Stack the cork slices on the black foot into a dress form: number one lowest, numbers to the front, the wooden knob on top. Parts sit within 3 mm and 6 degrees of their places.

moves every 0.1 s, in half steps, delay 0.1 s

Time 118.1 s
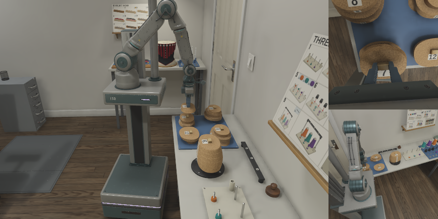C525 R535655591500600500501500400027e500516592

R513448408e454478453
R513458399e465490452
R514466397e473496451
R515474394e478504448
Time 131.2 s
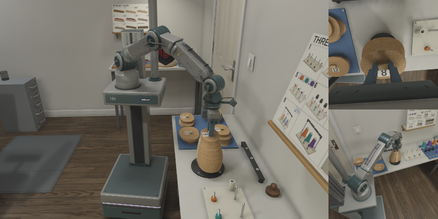C525 R549645485500600500501500400027e492548540

R500502500500500500517
hold
hold
hold
R500492500
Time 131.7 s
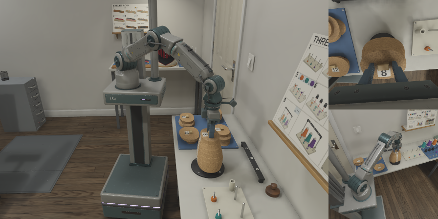C525 R549645485500600500501500400044e492548540

R500480500
R502464504
R505450511
R513454529
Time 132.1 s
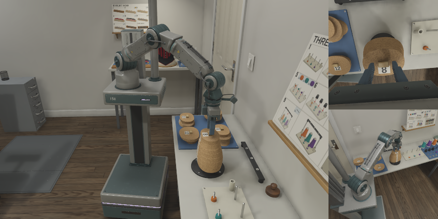C525 R550638486500600500501500400044e491544542

R524472557
R537490580
R543502593
R545514596e530480546
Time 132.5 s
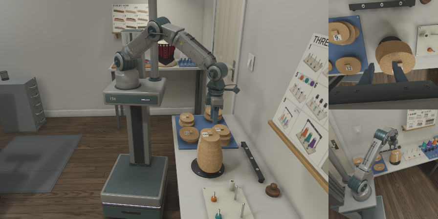C525 R557635502500600500501500400044e494537549

R545522596e534486544
R544530594e534494539
R543536593e535502537
R539544590e536510536
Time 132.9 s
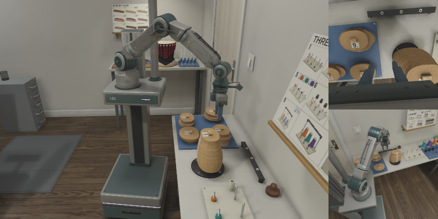C525 R566641522500600500501500400044e502536558

R539552585
R538560582
R533570577
R528574566
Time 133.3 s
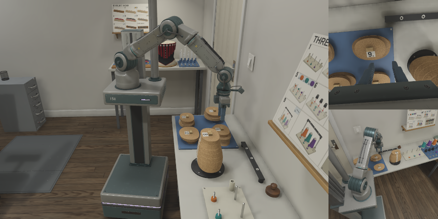C525 R575654540500600500501500400044e511541565

R524576553
R516564534
R507546519
R503524505
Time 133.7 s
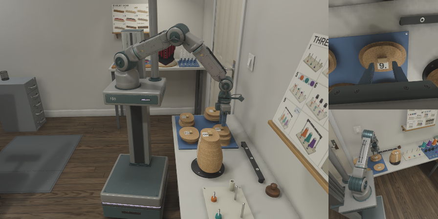C525 R578668548500600500501500400044e517549568

R501510502
hold
hold
hold
R500504500
